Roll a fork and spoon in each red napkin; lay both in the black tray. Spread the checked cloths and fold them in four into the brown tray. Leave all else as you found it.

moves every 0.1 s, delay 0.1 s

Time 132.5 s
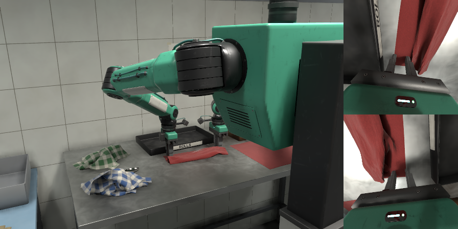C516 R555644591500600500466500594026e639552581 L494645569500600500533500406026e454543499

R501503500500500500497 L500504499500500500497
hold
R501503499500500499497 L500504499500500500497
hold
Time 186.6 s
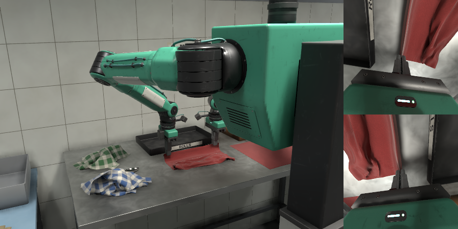C516 R551635586498600504457495590002e636545583 L493636558498600505543505410002e447530495

R507484487501500500500 L507484486
R507484486501500500500e504494500 L507483485501500500500e496484495
R507484485501500500500e508492500 L507484485501500500500
R508484485 L508485485
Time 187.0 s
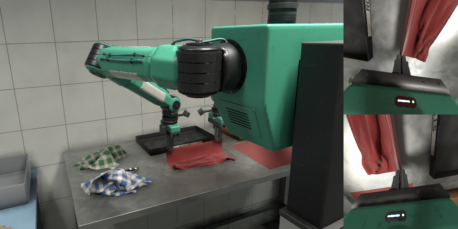C516 R553628580497600506457493590002e641542583 L496628553497600506543507410002e444523492

R508485486501500501500 L508485485501500501500
R507485486 L507484485
R507484485 L507484485
R507483486 L507484486
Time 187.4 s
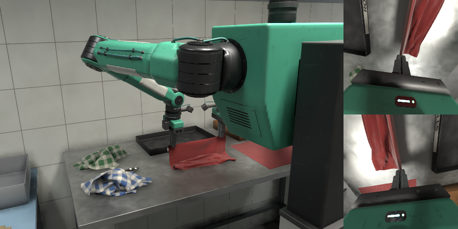C516 R556621574496600507457492590002e645538583 L499621547496600507543508410002e443517490

R507484486501500500500 L507484486
R507483487 L506482487501500500500
R507482487 L506482487
R506482487 L506482487e499485495
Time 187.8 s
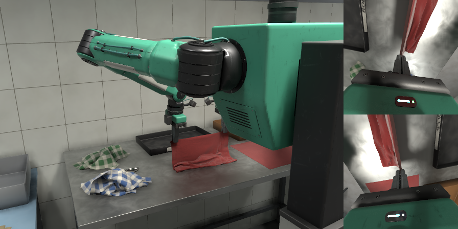C516 R559613568496600508457491590002e648535583 L501614541496600508543509410002e441513487

R506483488 L506483487
R506482488e503489500 L505483488
R506482488e503488500 L505482487
R506482487 L505482487
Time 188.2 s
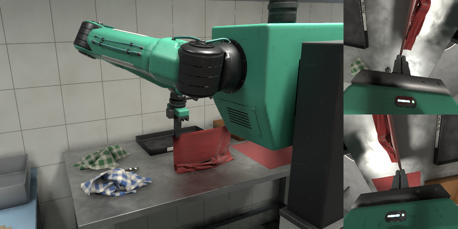C516 R561605563496600508457491590002e651531582 L504606536496600508543509410002e440507484

R507482487 L506482487
R507482488 L506482488
R506483489 L505483488
R505486490 L504486489
